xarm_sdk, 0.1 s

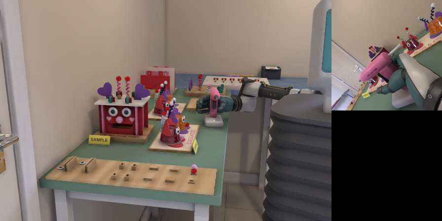R 465 -175 82, -8 100 -4, 99 8 12, 66, tips 15 -1 125, 22 80 125, 4 80 123, -13 86 121, -26 84 110. Base. Camera -91 1066 434, 50 -82 -27, -85 -52 0
arm.set_servo_cartesian([464.8, -175.1, 81.9, 107.6, -82.5, 167.1])
arm.set_gripper_position(583)
arm.move_thumb(15.0, -1.0, 125.0)
arm.move_index(21.8, 79.8, 125.1)
arm.move_middle(4.5, 79.7, 123.3)
arm.move_ring(-13.2, 86.1, 120.6)
arm.move_little(-25.6, 83.6, 110.5)
base.move(0.0, 0.0, 0.0)

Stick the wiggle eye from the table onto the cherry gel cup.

arm.set_servo_cartesian([468.9, -231.2, 89.2, 106.9, -82.5, 167.8])
arm.set_gripper_position(653)
arm.move_thumb(15.0, 1.9, 124.5)
arm.move_index(20.9, 90.8, 125.5)
arm.move_middle(4.5, 91.4, 125.1)
arm.move_ring(-12.5, 90.9, 122.0)
arm.move_little(-27.5, 92.3, 108.1)
base.move(-0.2, -0.1, 0.0)
